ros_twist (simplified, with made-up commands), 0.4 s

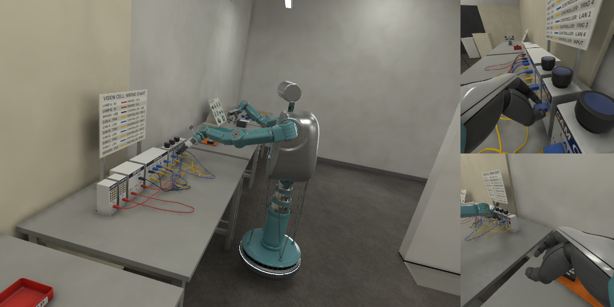R 514 -401 234, -22 63 -74, 94 34 1, 16, tips 15 25 124, 15 69 125, 7 43 74. L 723 209 99, 64 9 -77, 10 -99 -3, 1, tips 13 -37 123, 16 -61 125, 7 -45 63. Base. Camera 103 1814 694, 16 -94 -31, -97 -22 14

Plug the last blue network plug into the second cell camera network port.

right_twist: {linear: {x: 0.000, y: 0.000, z: 0.000}, angular: {x: 0.00, y: 0.00, z: 0.00}}
right_gripper: {position: 0.016}
right_thumb: {thumb_x: 0.000, thumb_y: 0.000, thumb_z: 0.000}
right_index: {index_x: 0.000, index_y: 0.000, index_z: 0.000}
right_middle: {middle_x: 0.000, middle_y: 0.000, middle_z: 0.000}
left_twist: {linear: {x: -0.017, y: -0.001, z: 0.002}, angular: {x: 0.00, y: 0.00, z: 0.00}}
left_gripper: {position: 0.000}
left_thumb: {thumb_x: -0.011, thumb_y: 0.016, thumb_z: 0.010}
left_index: {index_x: -0.005, index_y: -0.017, index_z: 0.012}
left_middle: {middle_x: 0.000, middle_y: 0.000, middle_z: 0.000}
cmd_vel: {linear: {x: 0.000, y: 0.000}, angular: {z: 0.000}}
